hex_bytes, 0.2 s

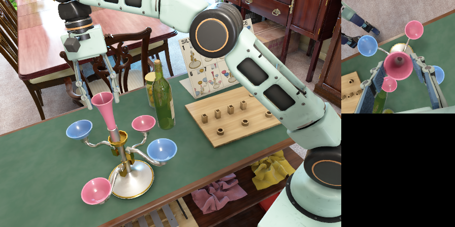R -230 420 581, 6 97 -21, -96 0 -28, 59. Base. Camera 819, -7 65 76, 99 10 0

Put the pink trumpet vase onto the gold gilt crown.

7A77EB81F80080080099D800800800
